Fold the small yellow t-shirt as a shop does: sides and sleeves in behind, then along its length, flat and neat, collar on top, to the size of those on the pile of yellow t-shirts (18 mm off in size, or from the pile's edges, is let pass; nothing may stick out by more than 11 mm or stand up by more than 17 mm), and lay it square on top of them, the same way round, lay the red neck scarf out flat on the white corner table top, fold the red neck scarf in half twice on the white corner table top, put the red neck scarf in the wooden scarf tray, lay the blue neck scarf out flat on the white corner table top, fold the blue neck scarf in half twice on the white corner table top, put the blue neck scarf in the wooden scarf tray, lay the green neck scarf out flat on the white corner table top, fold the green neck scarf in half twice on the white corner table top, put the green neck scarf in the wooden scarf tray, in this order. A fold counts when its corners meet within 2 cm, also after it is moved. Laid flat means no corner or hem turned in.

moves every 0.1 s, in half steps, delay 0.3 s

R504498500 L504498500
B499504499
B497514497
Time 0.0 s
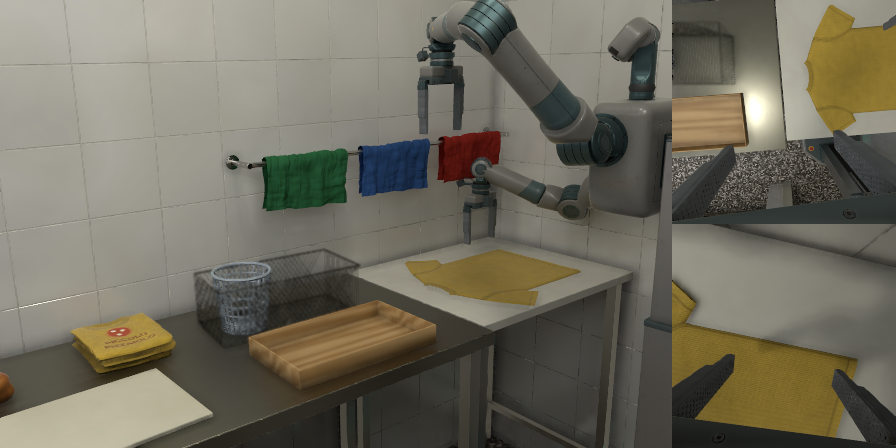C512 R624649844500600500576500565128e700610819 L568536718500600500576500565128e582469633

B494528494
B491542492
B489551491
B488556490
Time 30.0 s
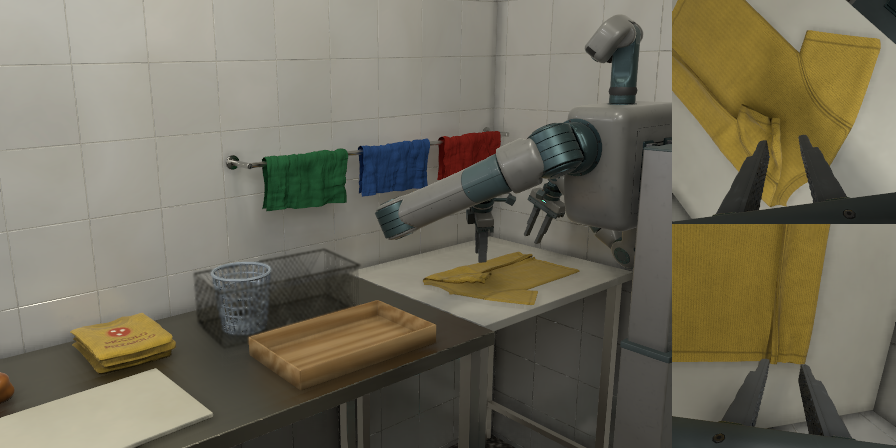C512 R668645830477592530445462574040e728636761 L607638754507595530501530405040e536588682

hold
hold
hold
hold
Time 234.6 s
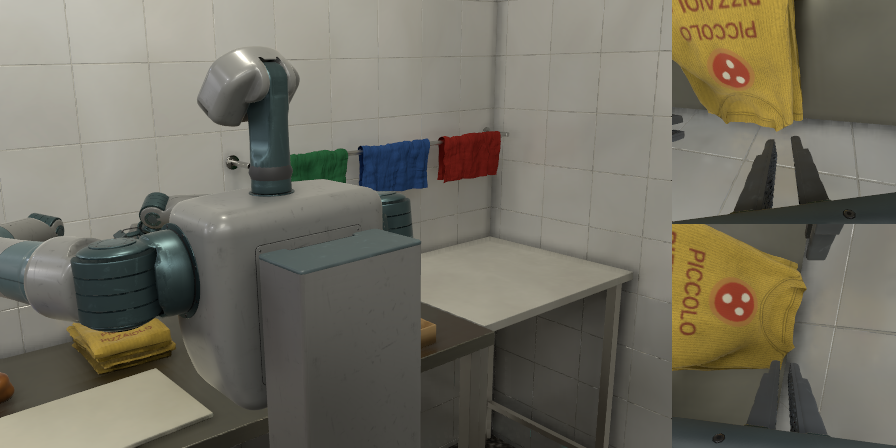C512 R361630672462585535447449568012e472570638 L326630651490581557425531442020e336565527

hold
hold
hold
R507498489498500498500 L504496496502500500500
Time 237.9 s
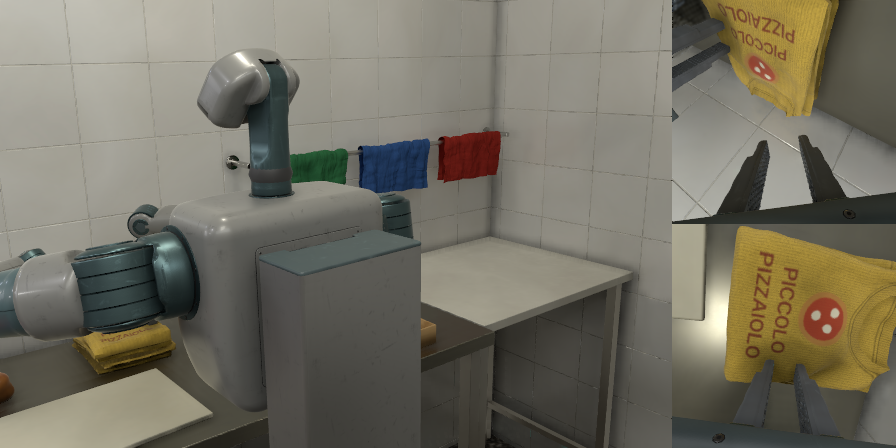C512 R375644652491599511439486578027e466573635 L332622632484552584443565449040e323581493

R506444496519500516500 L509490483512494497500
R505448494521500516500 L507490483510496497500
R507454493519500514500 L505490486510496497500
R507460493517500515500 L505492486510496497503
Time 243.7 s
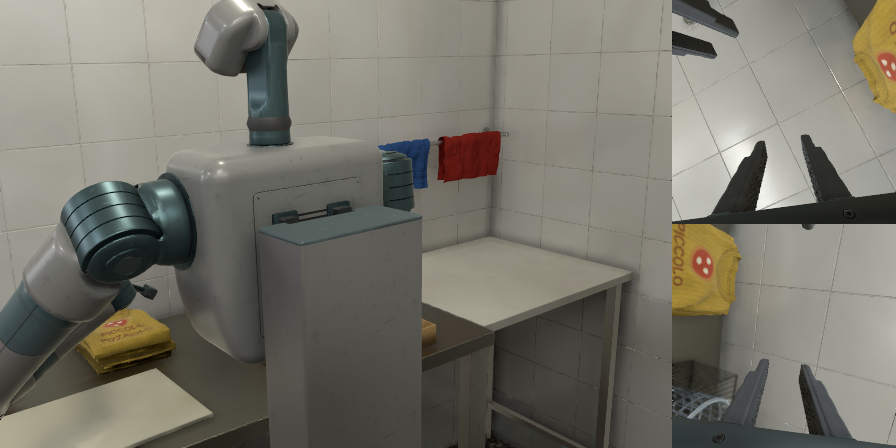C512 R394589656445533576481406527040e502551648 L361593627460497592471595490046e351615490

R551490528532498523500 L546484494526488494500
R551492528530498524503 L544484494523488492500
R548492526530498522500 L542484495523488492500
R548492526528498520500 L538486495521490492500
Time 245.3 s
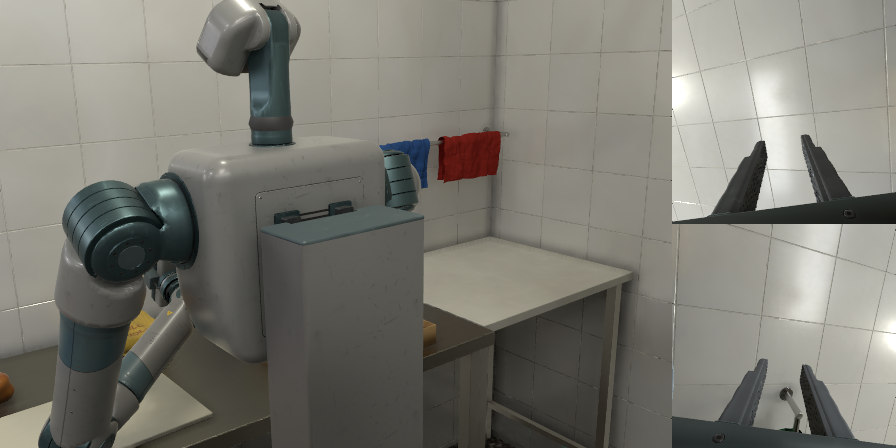C512 R420586672441470575519405476043e530567645 L382586626442469575481595524046e389635501

hold
R500498496
R498498494 L498498496
L496498494
R496496494
hold
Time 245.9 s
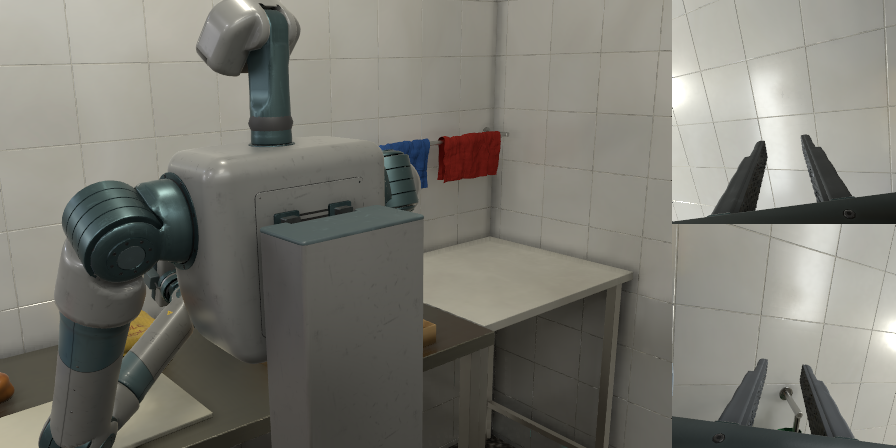C512 R420586672442469575519405476043e530567645 L382586626442469575481595524046e389635502

hold
hold
hold
R500498496e509520493
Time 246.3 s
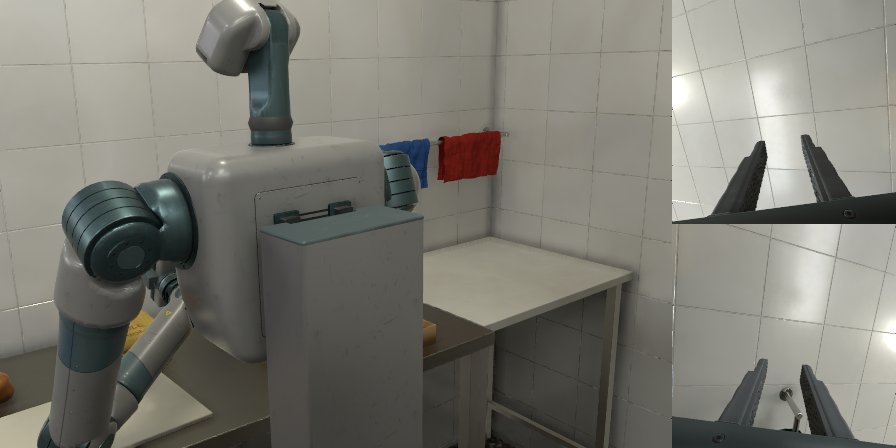C512 R419586672442469575519405476043e530567645 L381586625442469575481595524046e388635501

Re523540486
Re534560477
Re536568473
Re536570469
Re531570467
Re529568465
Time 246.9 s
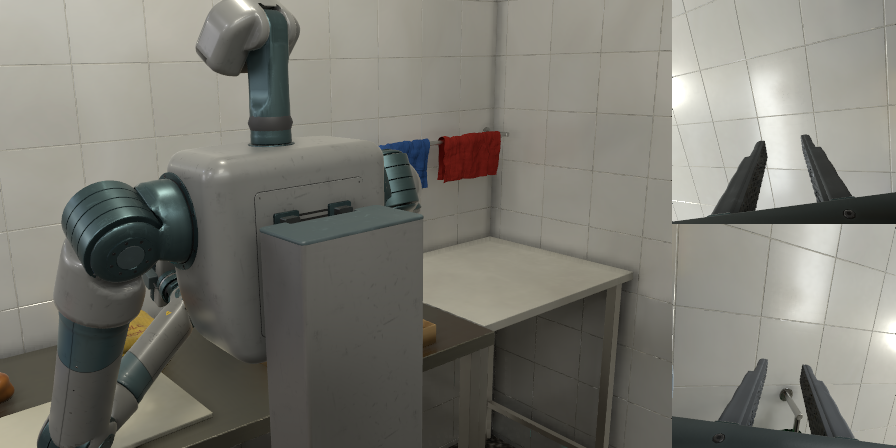C512 R419586672442470575519405476043e532572644 L381586625442469575481595524046e388635501

Re525570462
Re523570460
Re521570458
Re516570454
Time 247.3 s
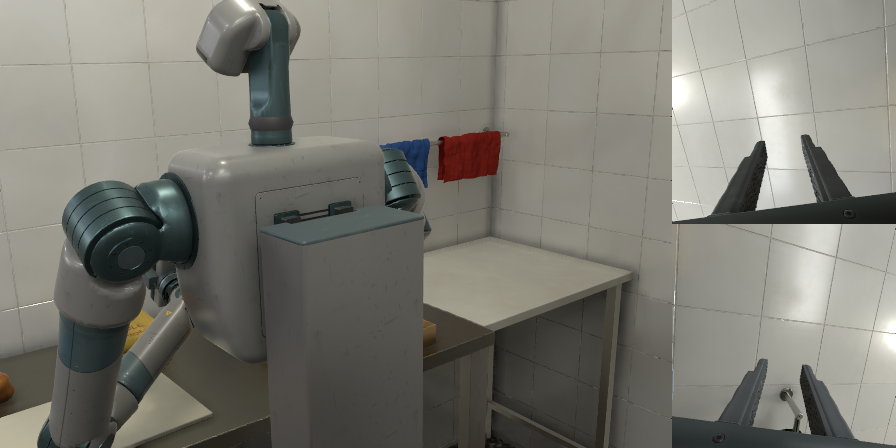C512 R419586672442470575519405476043e538583639 L381586625442469575481595524046e388635501

Re512570453
Re510572449
Re507572445
Re503574442
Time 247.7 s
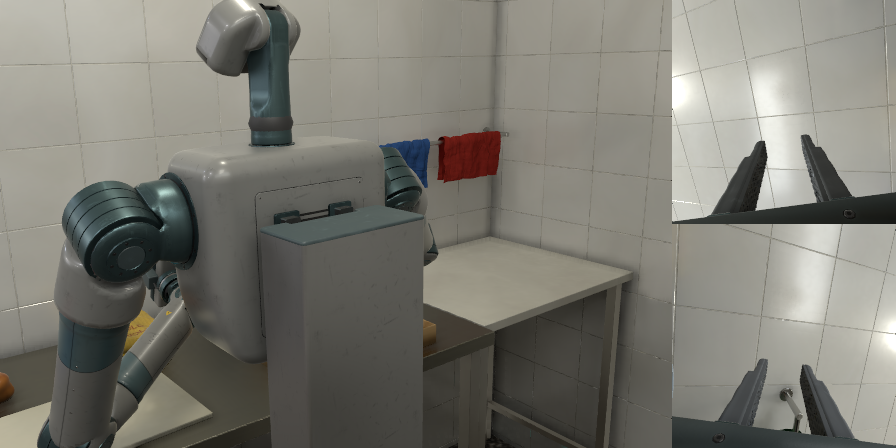C512 R419586672442470575519405476043e542594632 L381586625442469575481595524046e388635501

Re499574440
Re493574436
Re488574433
Re484572429
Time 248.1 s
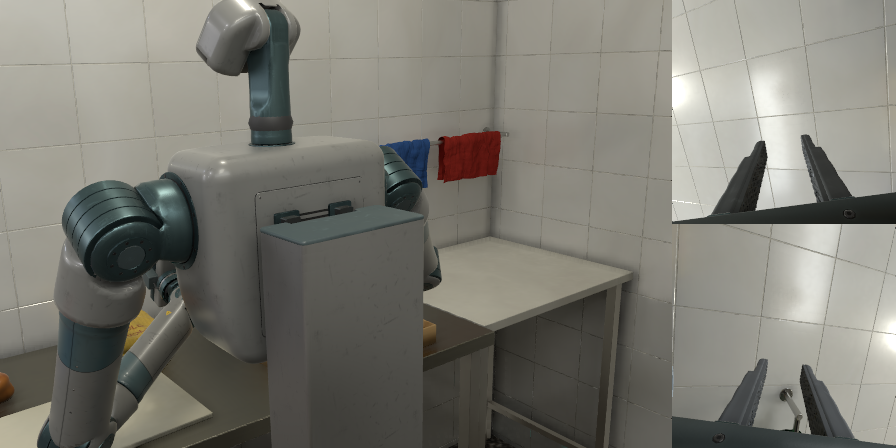C512 R419586672441470575519405476043e543606624 L381586625442469575481595524046e388635501

Re478572426
Re473570422
Re472560430
hold
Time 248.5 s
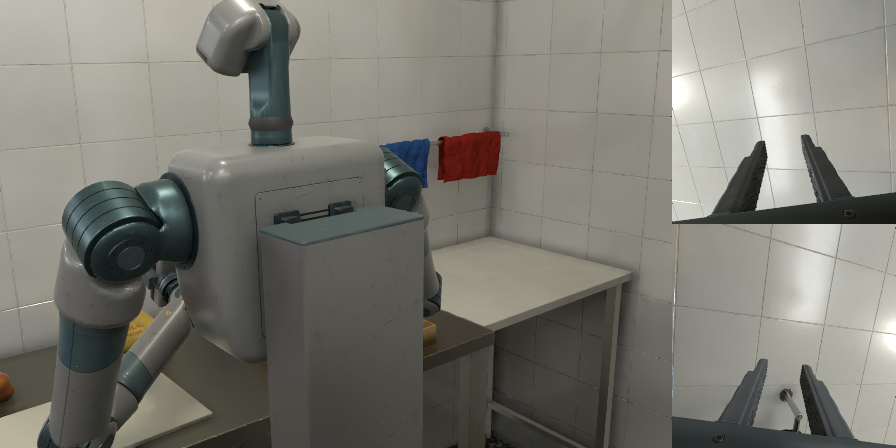C512 R419586672441470575519405476043e542617613 L381586625442469575481595524046e388635501

hold
hold
hold
hold
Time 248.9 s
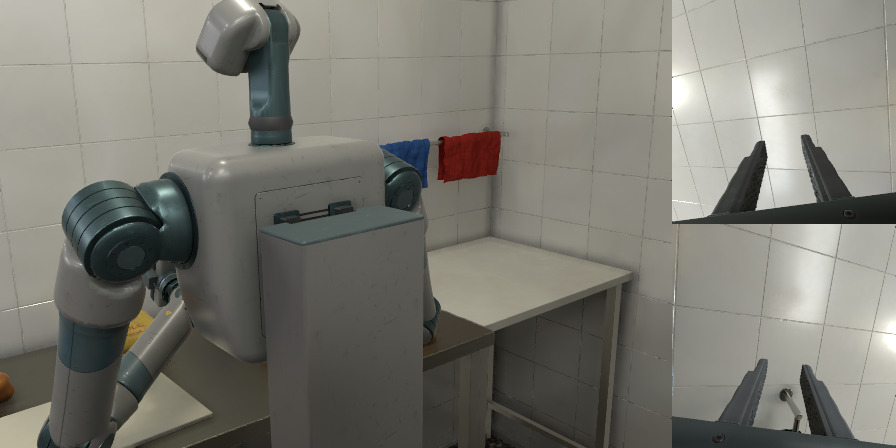C512 R419586672441469575519405476043e539627602 L381586625442469575481595524046e388635501

Le485492507
Le457478516
L500498498e434462524
L500498498e420450529
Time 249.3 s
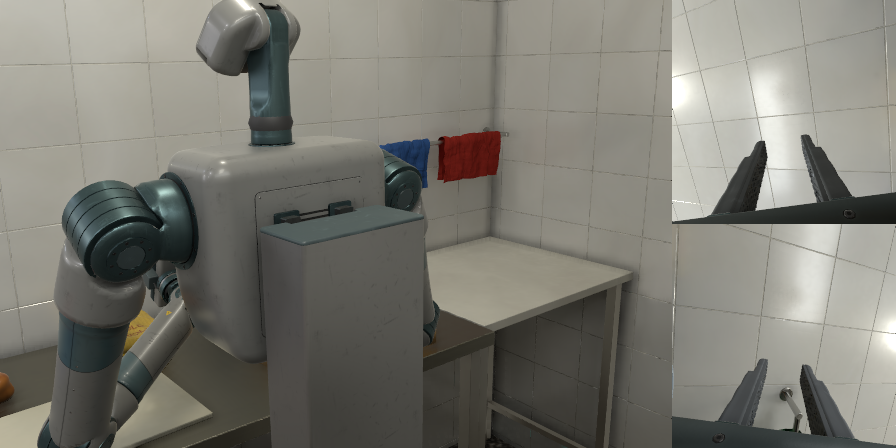C512 R419586672442469575519405476043e538628601 L381586625442469575481595524046e388635501

Le420444533
L498498496500500498500e423440535
L500498496e427436536
Le433436538
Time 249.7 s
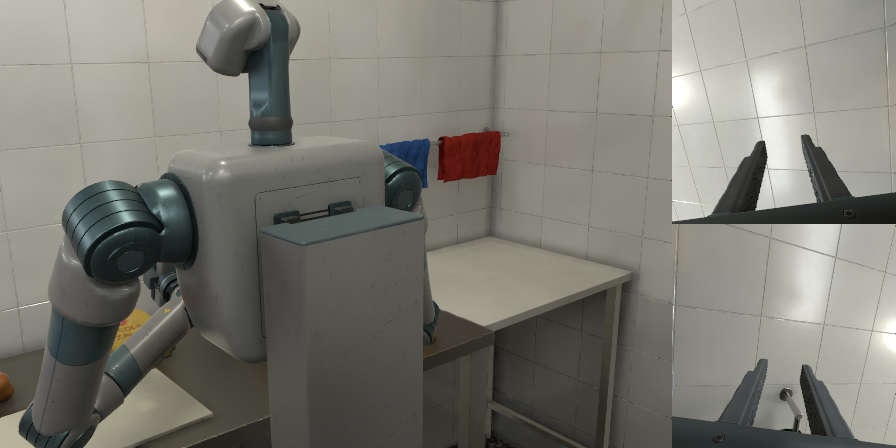C512 R419586672442469575519405476043e538628601 L382586625442469575481595524046e380631504

hold
hold
hold
hold
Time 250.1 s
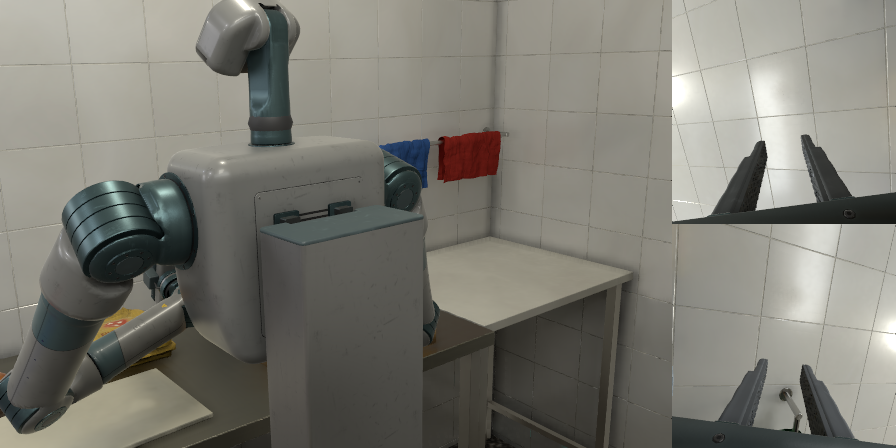C512 R419586672442469575519405476043e538628601 L382586625442469575481595524046e368621509

hold
hold
B500496500
B499489498
B498480497
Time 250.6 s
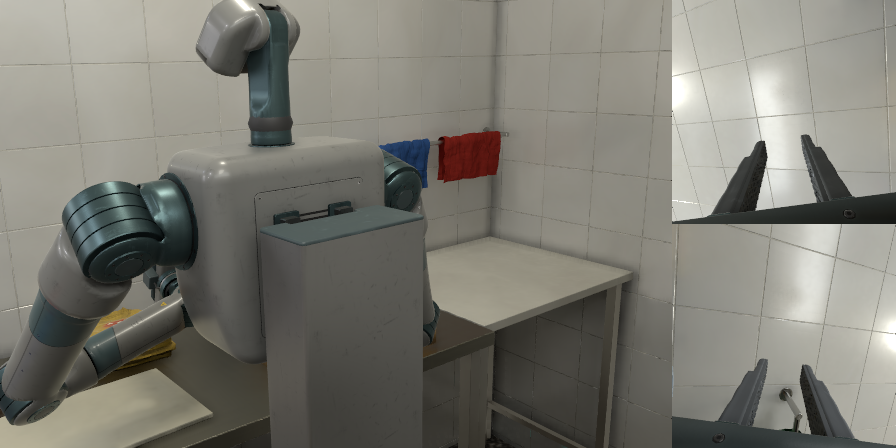C512 R419586672442469575519405476043e538628601 L381586625442469575481595524046e366618511

B498471495
R510498503 B498462494
B497455493
B496449492
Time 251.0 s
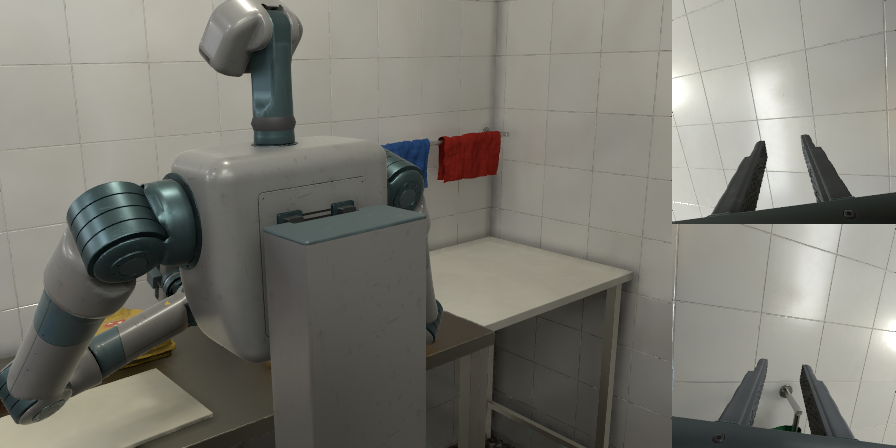C512 R421586673442469575518405476043e542628603 L383586627442470575482595524046e369618514

B495443491
B495438490
B495435490
B495432489
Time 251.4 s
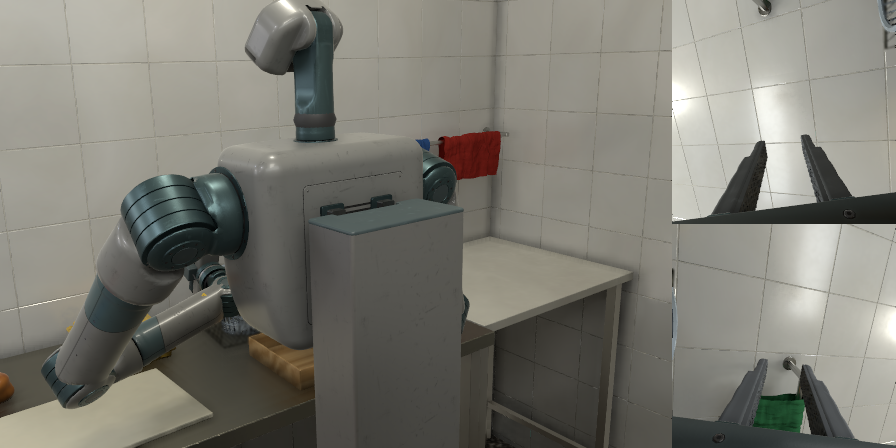C512 R442586686443469577518405475043e560628613 L403586640444470577482595525046e385618527

B494430488
B494429488
B494430489
B495432489
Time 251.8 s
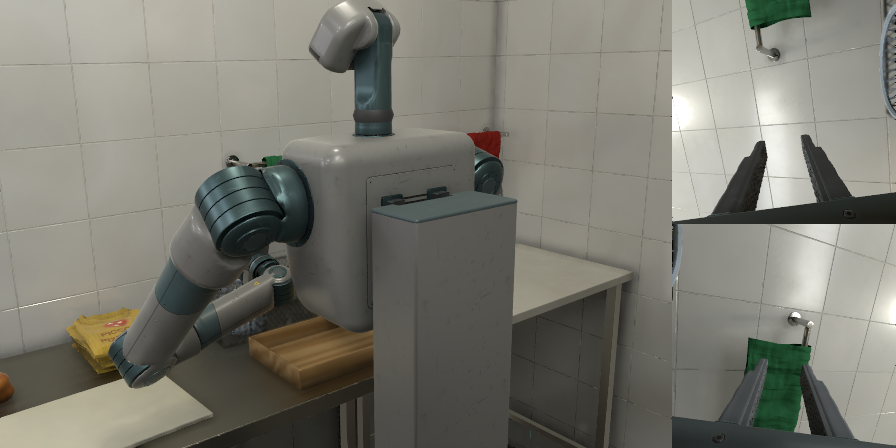C512 R467586700445469578518405475043e586628626 L427586655445469578482595525046e409618545

B495436490
B496440490
B496445491
B496451492
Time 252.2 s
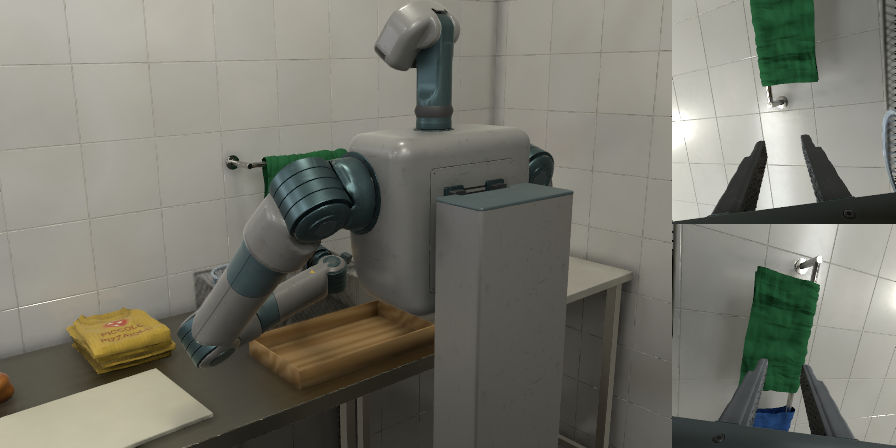C512 R503586719448469580517405474043e616628639 L461586676448469580483595526046e435618564

B496457493
B497465494
B498473496
B499482497
